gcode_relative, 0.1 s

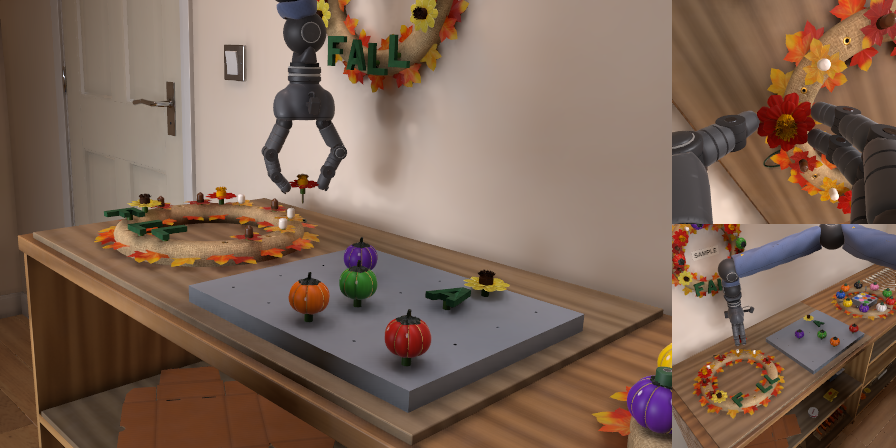R 964 -106 128, 0 -1 -100, -67 74 -1, 51, tips 0 -37 177, 15 36 178, -15 36 178. Camera -161 -802 372, 85 47 -24, 49 -87 3

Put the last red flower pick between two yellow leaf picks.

G91 G1 X1.2 Y2.4 Z-3.6 A0.0 B0.0 C0.0 S48.0
